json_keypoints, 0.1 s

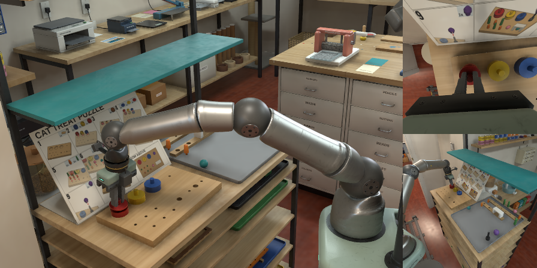R 719 125 69, 14 -6 -99, -41 -91 0, 14. Base. Camera 192 1165 832, 22 -87 -44, -97 -22 -5
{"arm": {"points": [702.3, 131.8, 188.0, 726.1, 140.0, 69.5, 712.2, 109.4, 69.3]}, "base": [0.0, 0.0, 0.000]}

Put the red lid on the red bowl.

{"arm": {"points": [702.1, 131.6, 182.0, 723.3, 133.8, 63.5, 714.8, 115.2, 63.4]}}
